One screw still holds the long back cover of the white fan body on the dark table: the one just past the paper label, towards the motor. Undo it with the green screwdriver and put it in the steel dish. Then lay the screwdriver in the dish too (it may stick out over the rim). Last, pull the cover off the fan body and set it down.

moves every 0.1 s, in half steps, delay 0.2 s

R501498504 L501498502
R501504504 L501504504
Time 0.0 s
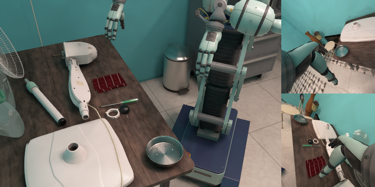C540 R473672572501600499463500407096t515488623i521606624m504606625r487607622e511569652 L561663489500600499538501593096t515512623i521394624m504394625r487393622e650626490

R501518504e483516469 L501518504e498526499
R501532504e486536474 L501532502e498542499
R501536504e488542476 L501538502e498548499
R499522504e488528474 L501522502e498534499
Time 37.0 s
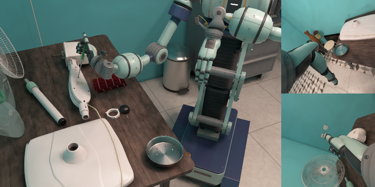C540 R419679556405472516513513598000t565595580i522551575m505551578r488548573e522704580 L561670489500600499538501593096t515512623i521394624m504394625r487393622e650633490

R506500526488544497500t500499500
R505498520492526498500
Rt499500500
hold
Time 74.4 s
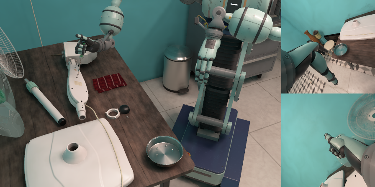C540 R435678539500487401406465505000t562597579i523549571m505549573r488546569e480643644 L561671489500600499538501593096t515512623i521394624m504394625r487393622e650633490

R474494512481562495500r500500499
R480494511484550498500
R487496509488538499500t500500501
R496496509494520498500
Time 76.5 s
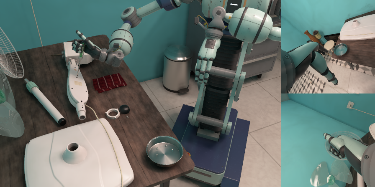C540 R422675544427468440442482579000t566595580i522549571m505549572r488546569e489681632 L561670490500600499538501593096t515512623i521394624m504394625r487393622e650633490

R484496531480570491500i500500496m500500496r500500497e529526359
R487498532482568491500i500500496m500500496r500500496e537518351
R491498533484564492500e542502350
R496504530486558492500i501500496m500500496e538480355
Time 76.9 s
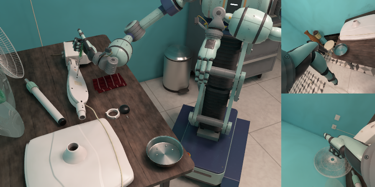C540 R417674551407467486486498599000t566595580i522548570m505548570r488545567e494690609 L561671489500600499538501593096t515512623i521394624m504394625r487393622e650633490

R502504525487548495500i501500497m500500497e527462373
R503502519491534496500e516450399
R504500516495522497500i500500496m500500495r500500496e509454426
R505498514496512499500m500500496e505462448
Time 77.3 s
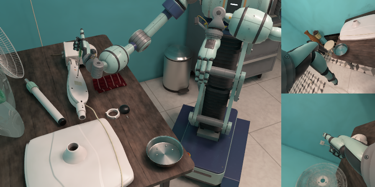C540 R415675558409473531530508595000t566595580i523547569m505547568r488545566e501689585 L561671489500600499538501593096t515512623i521394624m504394625r487393622e650633490

Rm500500496
R504498507i500500496m500500496
Rr500500496
hold
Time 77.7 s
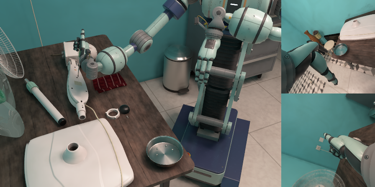C540 R415676560412475541540510591000t566595580i522547568m505546568r488544565e502685578 L561671489500600499538501593096t515512623i521394624m504394625r487393622e650633490

Rm500500495
Ri500500496
Rr500500496
R502496509
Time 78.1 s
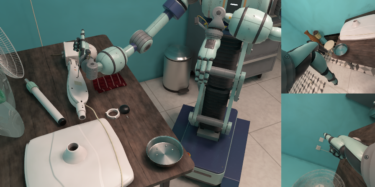C540 R415676560412475541540510591000t566595580i522546568m505546567r488543564e502685578 L561671489500600499538501593096t515512623i521394624m504394625r487393622e650633490

R497494512m500501495
R497496512i501500496
R500500508r500501496
R502500507m500501495
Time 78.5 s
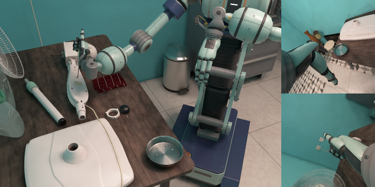C540 R414676561412475541540510591000t566595580i522546568m505545566r488542563e501685578 L561671489500600499538501593096t515512623i521394624m504394625r487393622e650633490

R504500507i500501496
Rt498501500r500501496
hold
hold
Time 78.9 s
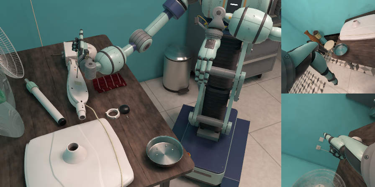C540 R413676561412475541540510591000t566595580i523545567m505544566r488542563e501684577 L561671489500600499538501593096t515512623i521394624m504394625r487393622e650633490

Ri500501496m500501495
R507496506
Rr500501496
R507496506
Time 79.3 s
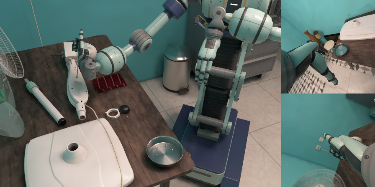C540 R413676561412475541540510591000t566595580i522545567m505544566r488542562e501684577 L561671489500600499538501593096t515512623i521394624m504394625r487393622e650633490

R507496506i501501496
Rm500501495
hold
hold
Ri500501496
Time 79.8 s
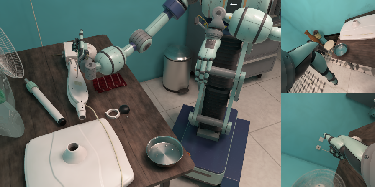C540 R414676560412475541540510591000t567595580i523545567m505544565r488541562e501684577 L561671489500600499538501593096t515512623i521394624m504394625r487393622e650633490

R504498509
R503498511
R503498511
hold
R506498508
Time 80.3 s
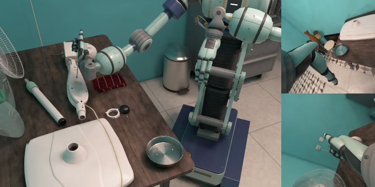C540 R413676561412475541540510591000t567595580i522544566m505544565r488541562e501684577 L561671489500600499538501593096t515512623i521394624m504394625r487393622e650633490

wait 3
R507496506
hold
R507498506
hold
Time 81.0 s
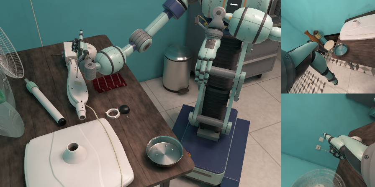C540 R413677561412475541540510591000t567595580i522544566m505544565r488541562e501683577 L561671489500600499538501593096t515512623i521394624m504394625r487393622e650633490

R506498508
R504500507
R504502507
R504500507498502499500
